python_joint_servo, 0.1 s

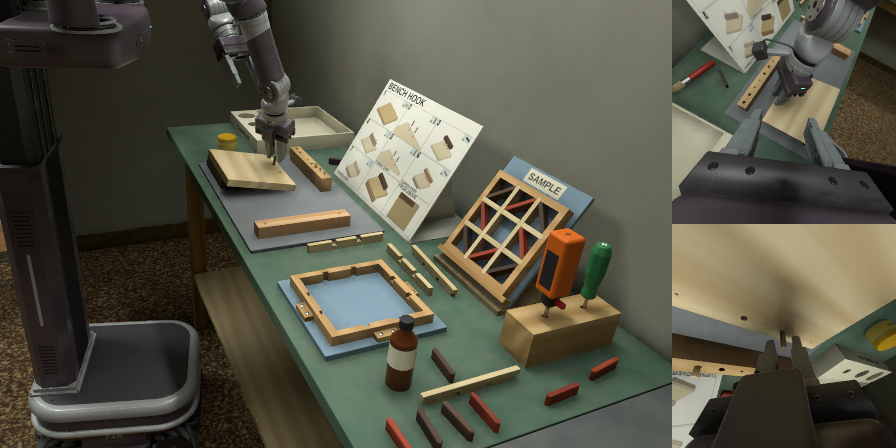R joints -26 72 31 57 -112 -18 -95, 457 80 60, 7 35 -93, -83 53 14, 23. L joints 24 6 80 83 -93 -41 -163, 383 171 238, 36 -56 -75, -83 -56 1, 60. Torso joints 908. Base. Camera 323 -1449 637, 18 87 -45, 98 -17 6
right.servo_j([-0.462, 1.255, 0.537, 0.997, -1.954, -0.311, -1.652])
right.gripper.move(0.023)
left.servo_j([0.413, 0.109, 1.391, 1.456, -1.615, -0.715, -2.849])
left.gripper.move(0.060)
torso.move(0.908)
base.move(0.000, 0.000, 0.000)

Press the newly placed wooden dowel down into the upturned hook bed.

right.servo_j([-0.485, 1.391, 0.199, 1.172, -2.391, -0.342, -1.209])
